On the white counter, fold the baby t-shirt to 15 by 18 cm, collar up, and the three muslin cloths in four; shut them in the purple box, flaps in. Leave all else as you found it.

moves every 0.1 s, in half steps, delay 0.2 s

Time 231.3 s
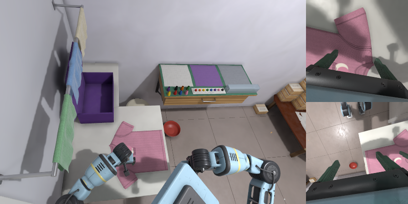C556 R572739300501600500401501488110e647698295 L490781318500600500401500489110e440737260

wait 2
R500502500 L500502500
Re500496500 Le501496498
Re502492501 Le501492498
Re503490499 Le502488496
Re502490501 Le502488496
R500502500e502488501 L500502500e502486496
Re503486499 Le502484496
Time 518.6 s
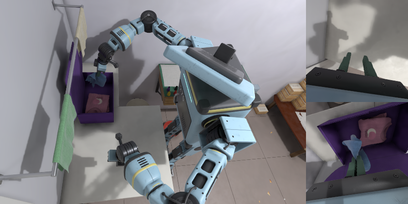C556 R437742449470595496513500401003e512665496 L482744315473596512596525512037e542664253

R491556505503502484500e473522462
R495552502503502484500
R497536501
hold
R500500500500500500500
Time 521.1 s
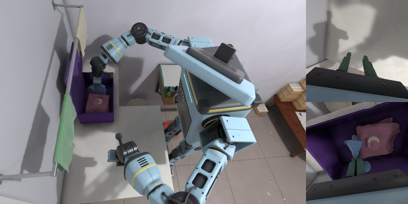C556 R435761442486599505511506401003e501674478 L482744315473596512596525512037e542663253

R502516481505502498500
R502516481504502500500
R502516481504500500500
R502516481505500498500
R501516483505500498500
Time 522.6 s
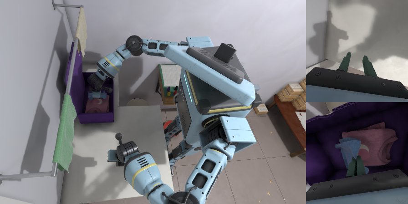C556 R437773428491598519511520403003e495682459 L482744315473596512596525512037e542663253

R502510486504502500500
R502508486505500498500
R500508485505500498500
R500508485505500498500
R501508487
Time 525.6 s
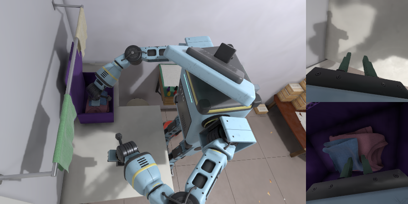C556 R438778418494597522510523403026e495688447 L482744315473596512596525512037e542663253

R503504477487500499500
R502504479487498499500
R501502483489498500500
R501502487491500501500
R502496490492500503500
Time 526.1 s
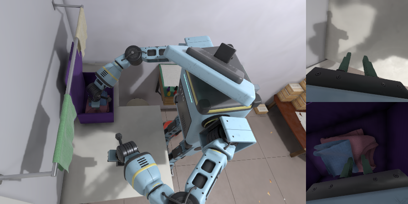C556 R439779413496599511512512401026e495690448 L482744315473596512596525512037e542663253

R503490493492500503503
R502480494494500504500
R502472494494500504500
R502464494492500503500e498468525
R502460496492500503500
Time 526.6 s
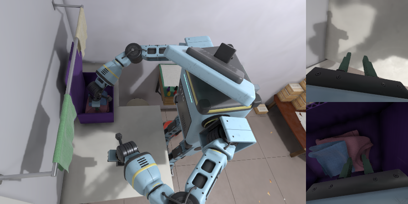C556 R440776410493600505511506401029e495686453 L482744315473596512596525512037e542663253

R503460499494500504500
R504462500494498504500
R506460501496500505500
R510460502496500505503
R512458503495500507500
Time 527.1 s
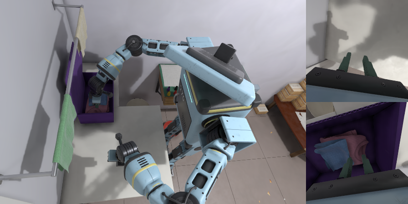C556 R440766410489599499512500401029e495678461 L482744315473596512596525512037e542663253

R515456506496500509500
R521454507498500510500
R522452510500500511500
R524450510500500511500
R526448511499500513500
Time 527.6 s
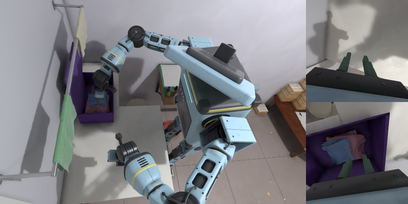C556 R445754411481598496512498401032e498669471 L482744315473596512596525512037e542663253

R529446515501500513500e519454537
R529448515502500512500 Le499494502
R518466508501500507500
hold
hold
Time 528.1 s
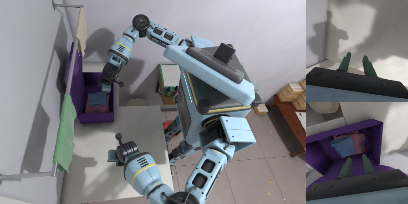C556 R452740415470595496512500401032e503658480 L482744315473596512596525512037e542663253

R498502499500500500500
hold
hold
R514486508503508503500 L503482503501500503500
R527474514504518506503 L505462509499500506500
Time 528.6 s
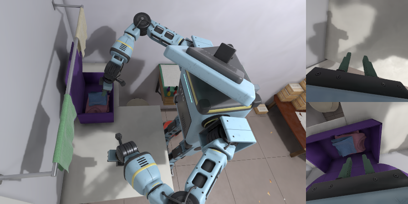C556 R452740415469595496512500401032e503659479 L482744315473596512596525512037e542663253

R531464518504520506500 L507452514499500506500
R531464518502520505500 L506452516499502506500
R527462518500522504500 L503452514499500506500
R524462519499522502500 L500450515499500506500
R520460519499520502500 L502450516e499474506
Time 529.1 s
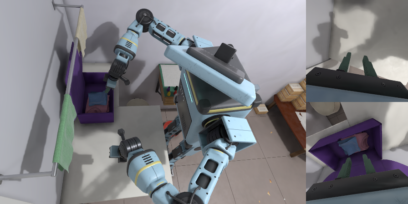C556 R459732419464593504496502400035e506653484 L483734318468594512595530511037e544658252

R515458520499520502500 L501448518498500504500e499468506
R511458520497520501500 L501448518499500506500e501472507
R505454518497520501500 L498446519499500506500
R500452520496520500500 L498448519500500504500
R498452521491520501500 L498448519498500504500
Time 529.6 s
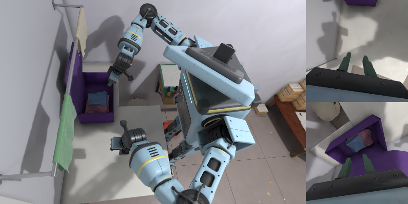C556 R463721424464593509477500403035e510648488 L483720322464592512593535511037e545651253

R495448522486522498500 L495442522500500504500
R496444524482522497500e530486531 L494440524500500504500
R494440524477520497500 L494440524
R493438525475522498500 L493436525498500504500
R493440527473522497500 L493434527498500504500e495462522
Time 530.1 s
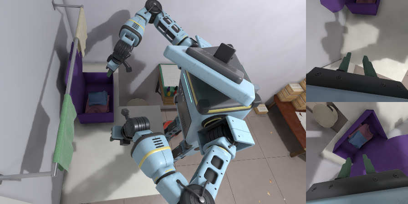C556 R462706430467594505458490410035e518645496 L482704328460591511592539511037e544644257

R491436527471522496500 L490430528500500504500e495460526
R491434527469520495500 L489430530500500504500
R493434527470520498500 L487432529500500504500
R490434528470522498500 L485432530
R490436528473520497500 L485432530498500504500
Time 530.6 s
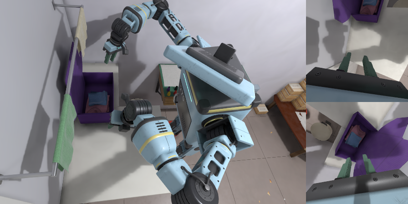C556 R460689437469594486441469425035e527646505 L480686335457590511590542511037e542635263

R489436530477520499500e523498517 L485432530
R488438532478520499500e521490511 L485434530500500504500
R489440530483520499500 L485438529
R488440532487520499500 L484440528501500503500e496470535
R486440533493520501500 L484442528
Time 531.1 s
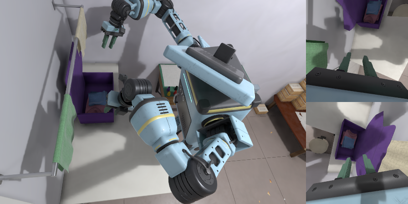C556 R458672445466589471428455447035e532645509 L476668344454588510589545510037e540627272

R485438535495522502500 L484444528498500504500
R482438538496522500500 L480452526
R479432539496522500500 L477448527
R476432540496522500500 L476446526501500503500
R473434543495524502500 L473446528500500504500
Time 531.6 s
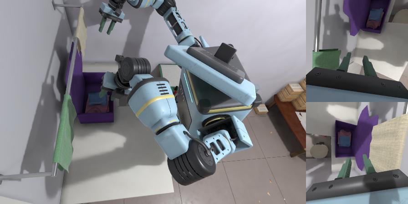C556 R454655454460587472420452465035e533640508 L471653351453587510588547510037e537621283

R472438540497522501500 L471448527
R472440540497520501500 L467448527
R471450537497516501500 L466452524499500502500
R470460535497514501500 L466458522
R471470531499512502500 L467462521501500503500
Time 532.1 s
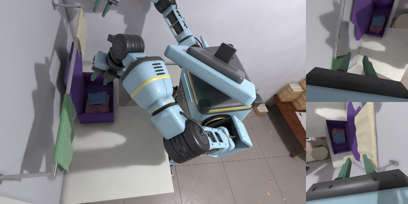C556 R447638465455586476415451483035e530633501 L463639358451587510587548510037e534617296

R474480526500508500500 L467470516501500503500
R473492521 L468478513
R473500517 L469486511499500502500
R471504516 L471494507
R472504514 L474500504
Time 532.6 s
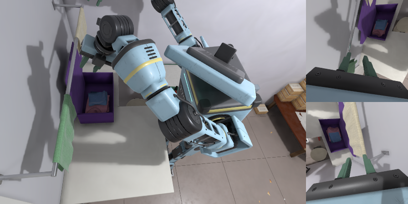C556 R439632472453586479414451490035e526630495 L455631363450586510587549510037e531617309

R473508512 L476504500
R472514510 L476506500
R471520507 L476510500
R472526505 L478514501
R483516504 L485510500
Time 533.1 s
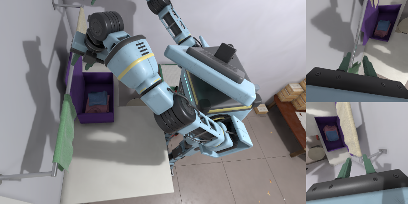C556 R431635475453586479414451490035e521631489 L448631364450586510586550510037e528619315

hold
R503498499
hold
hold
hold
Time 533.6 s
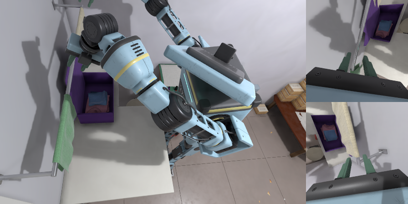C556 R429638476453586479414450490035e520632489 L445633364449586510586550510037e527620316

hold
hold
R500498500 L502498501
hold
R498500499 L499500502
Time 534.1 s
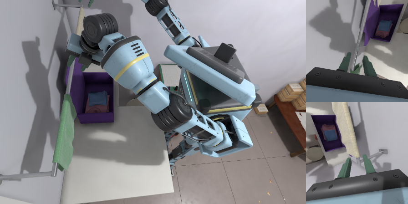C556 R428638476453586479414450490035e519632489 L445633364450586510586550510037e527620316

hold
hold
R496508498
R493514497
R488520497
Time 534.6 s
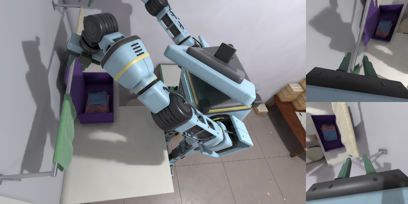C556 R428638476453586479414450490035e519632489 L445633364450586510586550510037e527620316

R488520497
R491520496
R491516496
R491516496
R489518495
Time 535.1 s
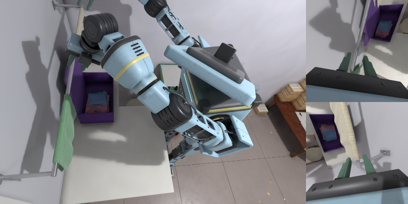C556 R425643475453586479414450490035e518634489 L445633364450586510586550510037e527620316

R489520495
R489518495
R491518496e501502503
R491518496
R490518498
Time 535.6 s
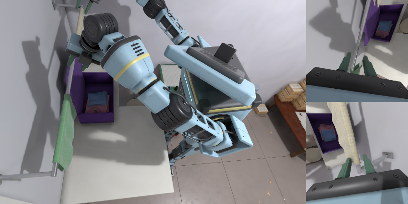C556 R423648474453586479414450490035e517636489 L445633364449586510586550510037e527620316

R491516496
R491520496
R491518496
R493510497
hold
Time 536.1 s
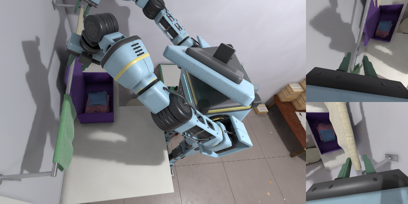C556 R420653473453586479414450490035e516638489 L445633364450586510586550510037e527620316

hold
hold
hold
hold
R500500500500500500497
R500500500500500500496
